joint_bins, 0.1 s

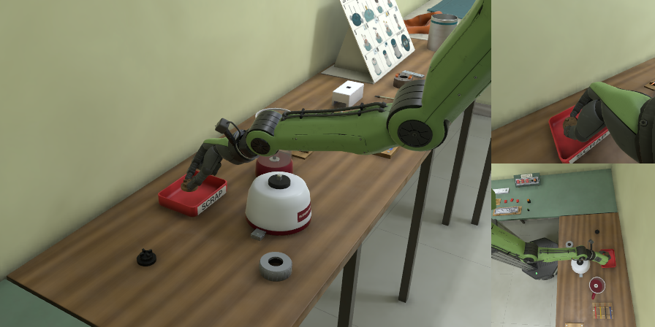R joints 19 17 56 -26 75, 638 -338 60, 54 34 -77, 51 -86 -1, 11, tips 15 28 125, 15 64 126, 7 44 65, -10 42 58. Torso joints 850. Base. Camera 219 592 656, 27 -83 -48, -95 -30 0

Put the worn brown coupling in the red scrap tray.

131 127 120 133 127 0 128 128 128 128 128 128 128 128 128 128 128 128 128 128 128 128
